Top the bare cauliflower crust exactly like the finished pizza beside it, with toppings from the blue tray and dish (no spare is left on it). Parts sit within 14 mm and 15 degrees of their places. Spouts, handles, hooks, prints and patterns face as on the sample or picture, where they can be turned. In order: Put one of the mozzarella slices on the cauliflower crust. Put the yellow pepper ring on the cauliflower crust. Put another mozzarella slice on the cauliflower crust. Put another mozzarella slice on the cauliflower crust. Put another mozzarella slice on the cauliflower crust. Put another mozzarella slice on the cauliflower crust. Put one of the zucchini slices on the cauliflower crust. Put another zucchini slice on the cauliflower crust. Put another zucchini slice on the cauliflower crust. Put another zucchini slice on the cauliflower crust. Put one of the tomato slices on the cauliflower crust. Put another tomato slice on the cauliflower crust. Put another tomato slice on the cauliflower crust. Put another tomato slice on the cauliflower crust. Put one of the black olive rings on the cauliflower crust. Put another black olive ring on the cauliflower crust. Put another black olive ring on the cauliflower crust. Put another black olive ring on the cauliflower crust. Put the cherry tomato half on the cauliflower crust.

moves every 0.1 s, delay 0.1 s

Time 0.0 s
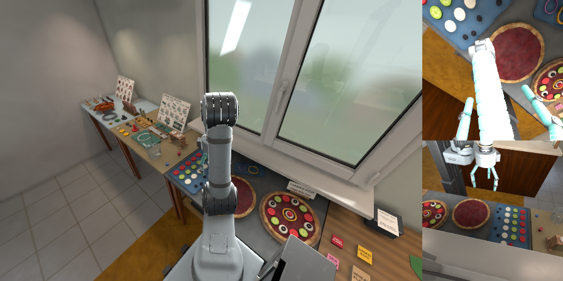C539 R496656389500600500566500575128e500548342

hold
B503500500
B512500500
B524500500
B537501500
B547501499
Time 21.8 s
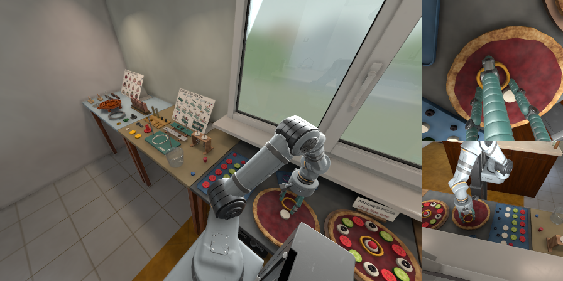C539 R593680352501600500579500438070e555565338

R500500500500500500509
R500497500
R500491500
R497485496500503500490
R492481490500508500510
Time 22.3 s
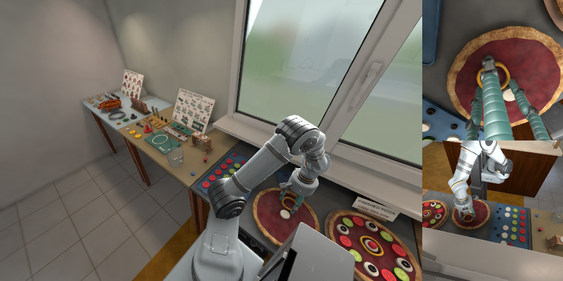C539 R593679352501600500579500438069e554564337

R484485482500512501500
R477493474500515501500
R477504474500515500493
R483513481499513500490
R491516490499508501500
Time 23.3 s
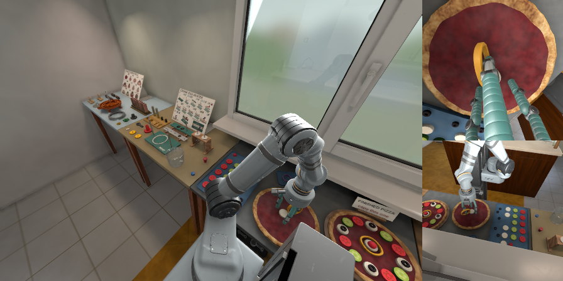C539 R583678339501600500557499418070e546559331

hold
hold
hold
R500499500500500501500
R500498500
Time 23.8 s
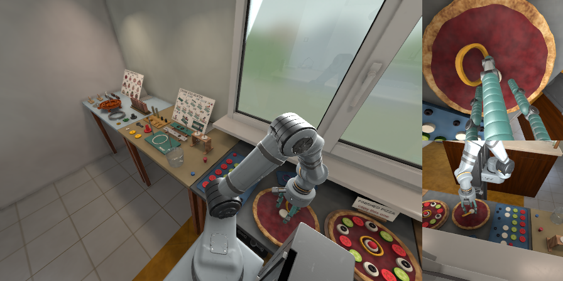C539 R583678339501600500557500418070e546559331

R501497500500500501500
R500497500
R500496500
R500494500500500500515
R500493500
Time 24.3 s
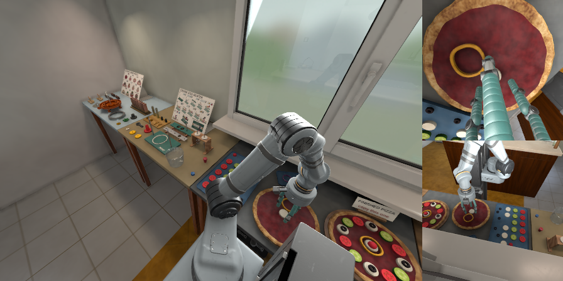C539 R583676339500600500557500418070e546558330

R500493499
R500494499
R500494500
hold
hold
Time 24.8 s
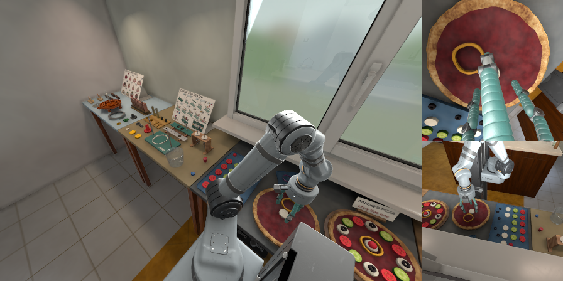C539 R583673339500600500557500418085e544556330

hold
R504500504500496500500
R508500509500491500500
R515501516500487500500
R521503522500486500500
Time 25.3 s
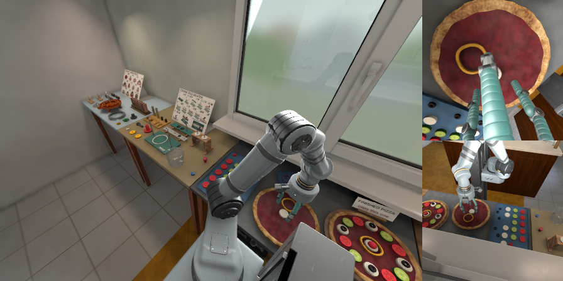C539 R585672341500600500563500422085e545557331

R521505522500486500500
R516506518500488500500
R509507510501493500500
R503507504501497500500
R501505501
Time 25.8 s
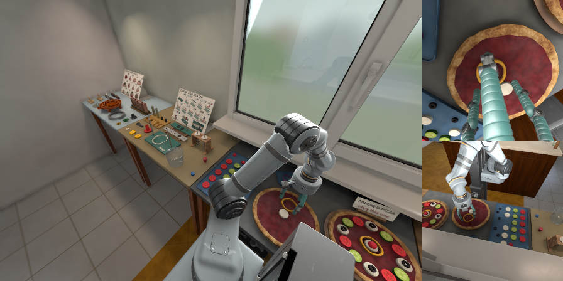C539 R593675350499600500578501438085e553562336

hold
hold
hold
R500505499
R499510499
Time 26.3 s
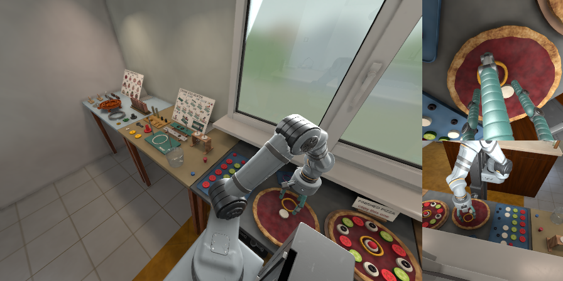C539 R593676351499600500579501438085e554563336

R498510500
R499507501500500500485
R500504500
hold
R500501500
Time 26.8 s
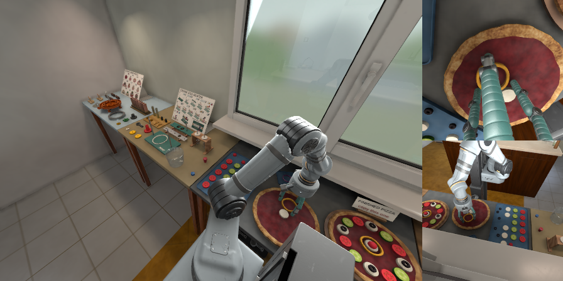C539 R593680350499600500578501438077e555565337

R500501500500500499496
hold
hold
R500499500
R500496500500500500496
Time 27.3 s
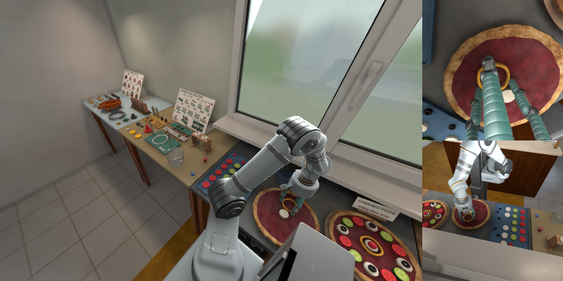C539 R593680350500600500579500438070e555565337

R500492500500500500509
R500490500
R500491500
R500493500
R500496500
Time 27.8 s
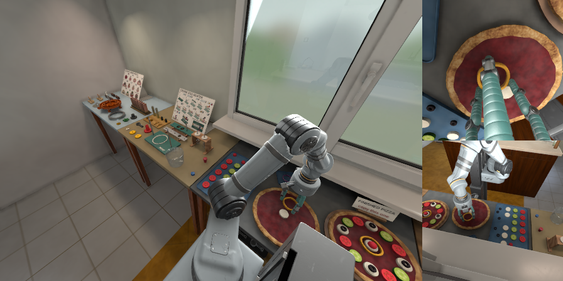C539 R593677350500600500578500438070e553563336

R500498500
hold
hold
R500496500
R499492499500499500500
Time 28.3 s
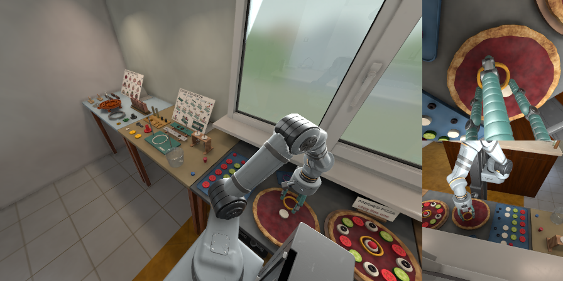C539 R593675350500600500579500438071e553562336

R494492493500495500500
R486495487500491501500
R479499480500487501500
R475503476500485500500
R480510481500488500500
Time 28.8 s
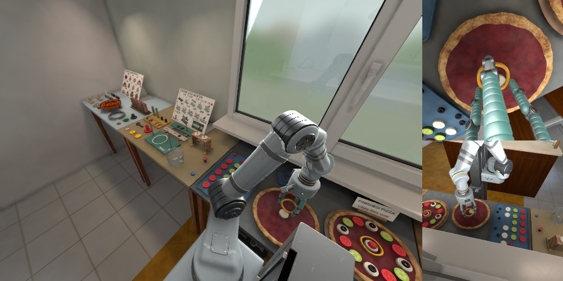C539 R586673344500600501587501451071e548558333

R488515489499492501500
R495516495499495501500
R499512499
R499507500
R499504500500500500510
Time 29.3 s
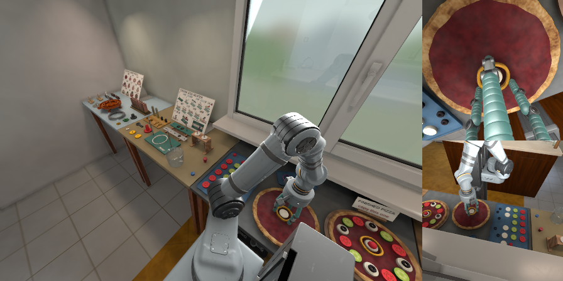C539 R582680339499600500592501461071e548559331

R500503500500500500507
hold
hold
hold
hold
R500493500
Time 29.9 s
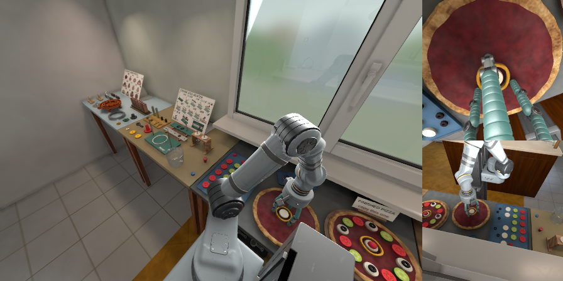C539 R582681339499600500592501461078e549559331

R498487501
R489484504500497500500
R477484508500493500474
R463488513500489500500
R453493517500487500500
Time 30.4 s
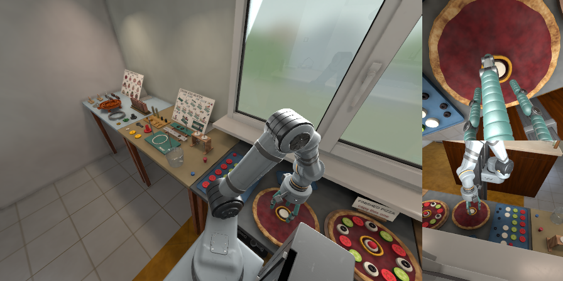C539 R577674341500600500594500466077e541555331

R448497518500485500500
R446498519500483500500
R446499519500482501500
R446500519500481501500e458499506
R447500518500481501500e456502504
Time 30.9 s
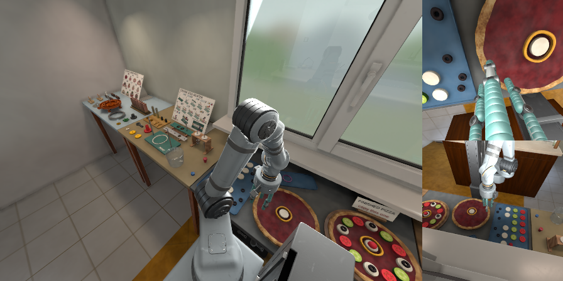C539 R550672351500600500600500494052e521550334

R446501518500482501500e458502502
R447503519500483500500e461503503
R449506518500484500500e467504505
R455511516500487501500e476506508
R464515512500490501500e485507511
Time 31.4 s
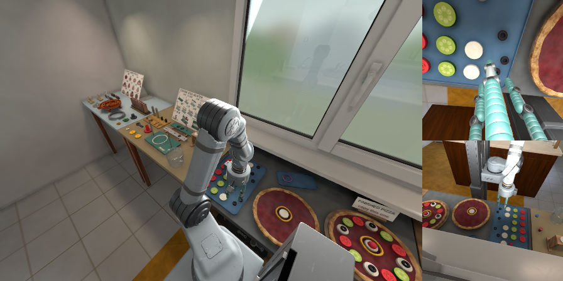C539 R521674360500600500596500527052e499551337

R480516507501493501500
R492513503
R499507501500499500500
R500502500
hold
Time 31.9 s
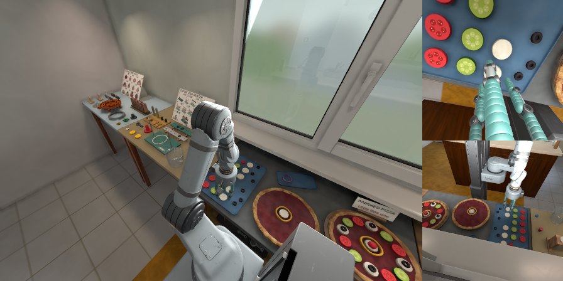C539 R511680364500600500593500537052e495555341

hold
R501506500
R500511500
R500511500
R500507500501500500490e501507501
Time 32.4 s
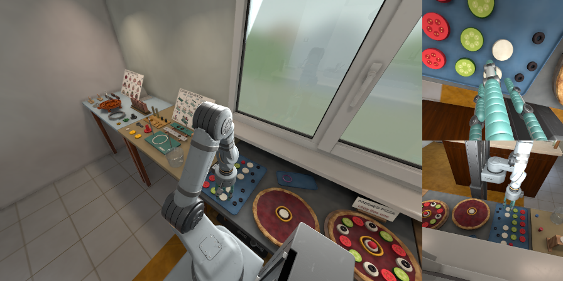C539 R511683364500600500593500537052e497556343

R500504500e499505498
R500502500500500500500
hold
R501500500500500500497
hold
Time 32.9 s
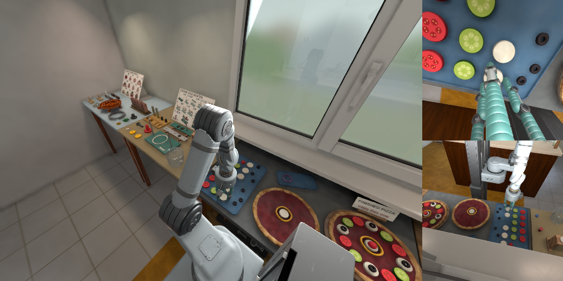C539 R511685364500600500593500537042e497558344

hold
R500500500500500500496
R500500501500500500509
hold
hold
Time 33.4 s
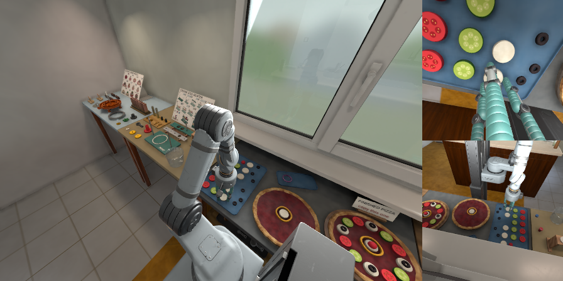C539 R511685364500600500593500537042e497558344

hold
R500493500
R501486499
R508478496
R519474494
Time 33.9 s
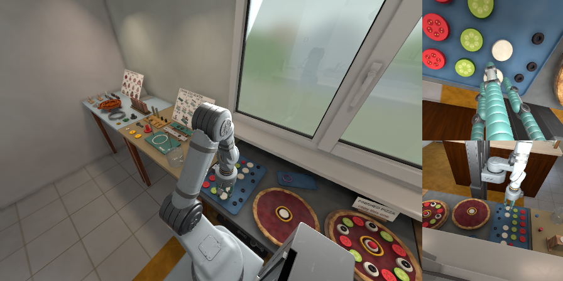C539 R512681363500600500593500537042e496556342

R534478490
R546485486
R552492483
R553498482
R553500482
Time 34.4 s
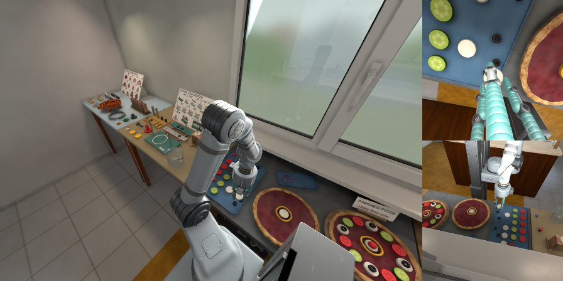C539 R533672357499600501593501537042e503552335

R552500483
R552501483
R552501483
R552501483
R552500483
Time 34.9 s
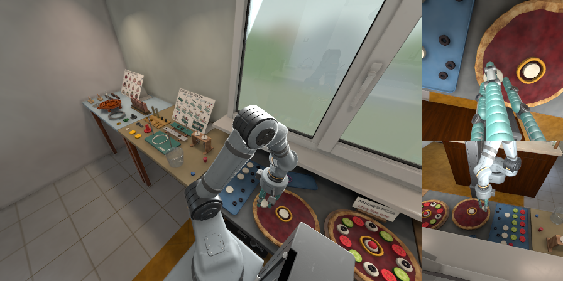C539 R561672348499600500593501537042e523555334

R552500483
R553500483
R553501483
R552502484
R547504485
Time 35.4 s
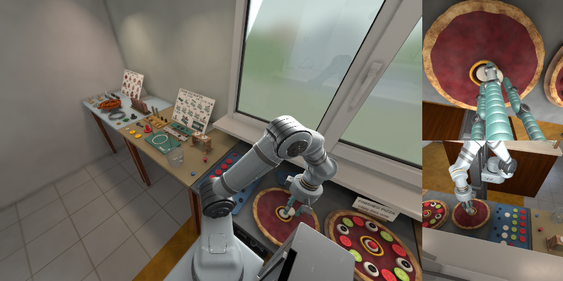C539 R589673339499600500593501537042e544561331

R542506486
R531509490
R520511494
R509512497
R503511500
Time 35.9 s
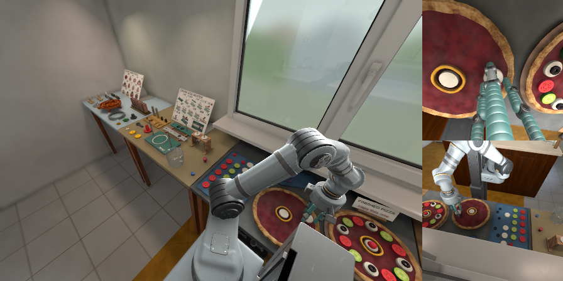C539 R607677333499600500593501537042e560568327

R500508500
R499504500500500500510
R500502500500500500506
R500501500
hold
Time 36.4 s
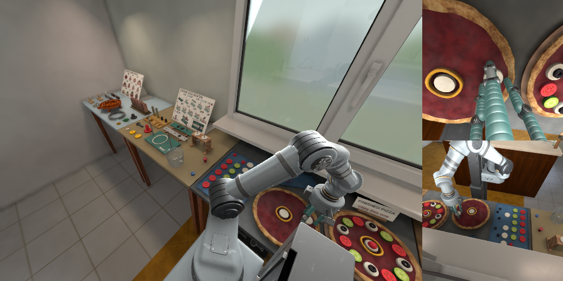C539 R607680333500600500593500537048e562570327

hold
hold
R500494500
R499488501500500500503
R491485505
R480486510500499500500
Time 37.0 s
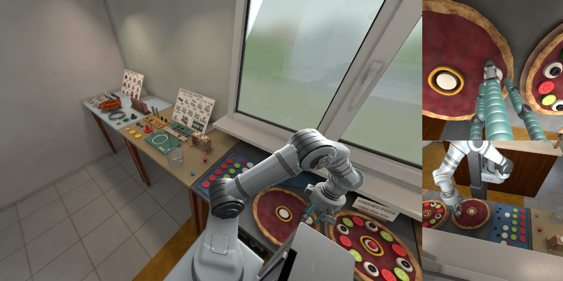C539 R606677334500600500593500537050e561569327

R466489517500498500500
R456493521500498500500
R451496523499497501500
R450498524499497501500
R451499525500496501500
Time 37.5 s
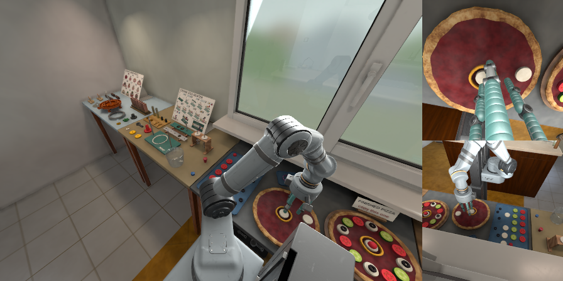C539 R586672343500600500591500541051e545561332

R450500525500496501500
R450500524500496500500
R450500525500496500500
R450499525500495501500
R451499524500495501500
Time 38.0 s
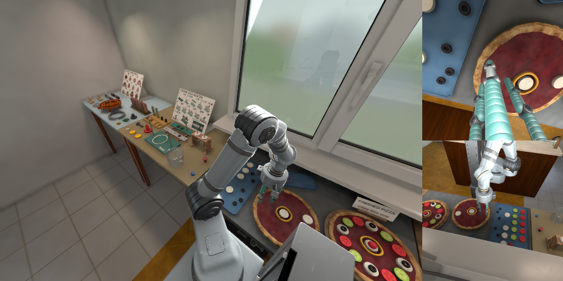C539 R559672357500600500588500548051e525556337

R451500524500496501500
R450501525500496501500
R450504524500497501500
R452507523500497500500
R459511520
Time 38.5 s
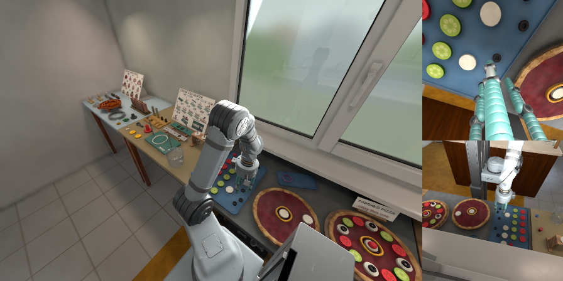C539 R532673369500600500584500554051e508555342

R469515516501498501500
R483516509
R493514503
R499507500
hold
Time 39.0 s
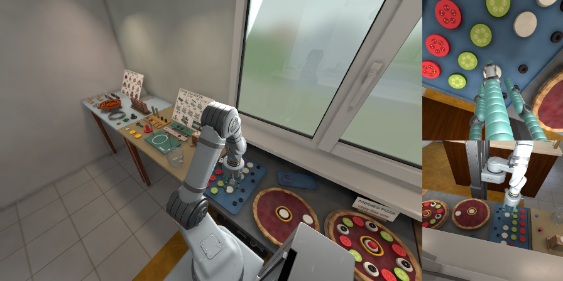C539 R521681375499600500583501556051e501558348

hold
hold
R500506501
R500511501
R500510501
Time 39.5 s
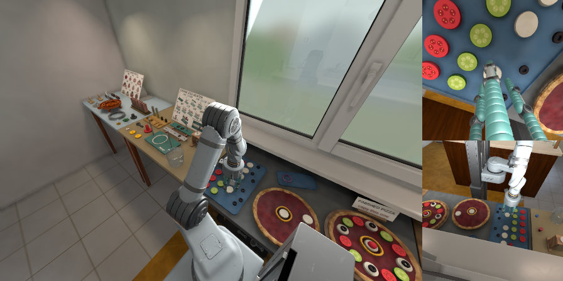C539 R521682375499600500583501556051e502559349

R500507501500500500490
hold
R500502500
hold
R500501500500500500497
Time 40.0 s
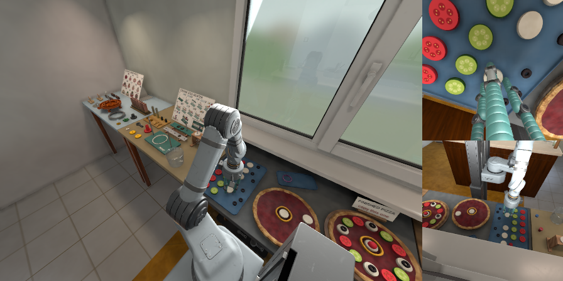C539 R521685375499600500583500556042e504561351

hold
hold
R500493500500500500496
R501485499500500500508
R511477498
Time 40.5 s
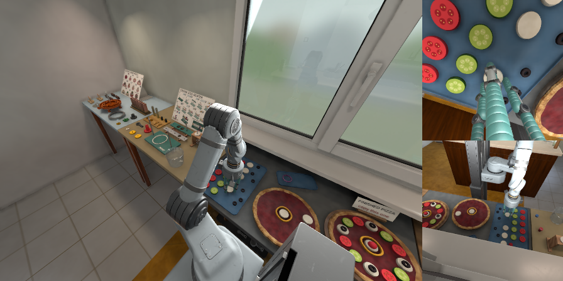C539 R521683375499600500583500556042e503560350

R523473496500499500500
R539478493500498500500
R551486491499497500500
R556494490499497500500
R557498490500497500500
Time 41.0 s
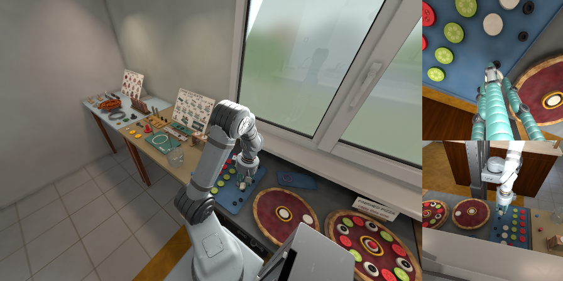C539 R539672372500600500581500558040e509555344

R557500489500496500500
R557501489500496500500e537513499
R558502490500496499500e538513499
R556502490500497499500e540512499
R553503490500497499500
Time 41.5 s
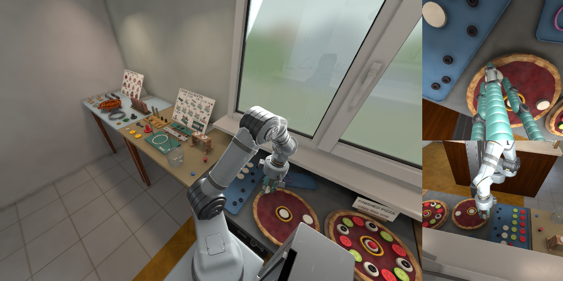C539 R570672367499600500577501564040e530560344

R548505491500497499500
R536508493
R524511496
R511512499
R503512500
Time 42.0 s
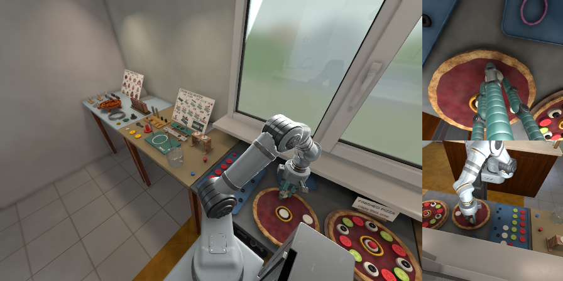C539 R589677363499600500575501567040e547567344

R499509500
R499505500501500500508
R500502500
R500501500500500500500
hold
